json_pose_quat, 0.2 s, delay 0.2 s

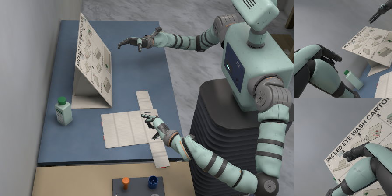R 500 -255 241, 47 87 11, 88 -48 1, 81, tips 13 -10 103, 18 89 104, 3 90 105. L 493 165 180, 40 -56 -73, -39 61 -69, 60, tips 13 11 103, 13 -88 104, 5 -36 62. Base. Camera 729 948 1147, -19 -68 -71, -98 20 7
{"right": {"position": [0.500, -0.255, 0.241], "rotation": [0.377, -0.570, -0.344, -0.644], "gripper": 0.081, "thumb": [0.013, -0.010, 0.103], "index": [0.018, 0.089, 0.104], "middle": [0.003, 0.090, 0.105]}, "left": {"position": [0.493, 0.165, 0.180], "rotation": [0.119, -0.268, 0.890, -0.350], "gripper": 0.060, "thumb": [0.013, 0.011, 0.103], "index": [0.013, -0.088, 0.104], "middle": [0.005, -0.036, 0.062]}, "base": [0.000, 0.000, 0.000]}

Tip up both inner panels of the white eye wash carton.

{"left": {"position": [0.454, 0.209, 0.086], "rotation": [0.027, -0.228, 0.966, -0.118], "thumb": [0.013, 0.010, 0.103], "index": [0.014, -0.089, 0.104], "middle": [0.005, -0.036, 0.063]}}
